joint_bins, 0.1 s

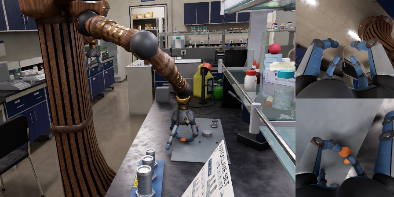R joints 57 81 -130 106 67 -55 -75, 543 -327 14, 0 0 -100, -70 72 0, 32, tips 0 -25 163, 137 0 165, 0 26 163, -136 0 166. L joints -8 -57 96 132 67 -115 108, -55 636 284, 0 0 -100, 90 -43 0, 60, tips 0 40 179, 39 0 178, 0 -39 178, -39 0 178. Torso joints 516. Base. Camera 307 -1538 606, 4 96 -27, 100 -6 -4

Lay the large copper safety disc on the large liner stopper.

129 130 129 130 129 127 128 22 128 128 128 127 128 128 128 128 128 130 128 129 128 128 128 128 128 128 128 78 128 128 128 128 128 128 128 128 128 128 128 128 128 128 128 128
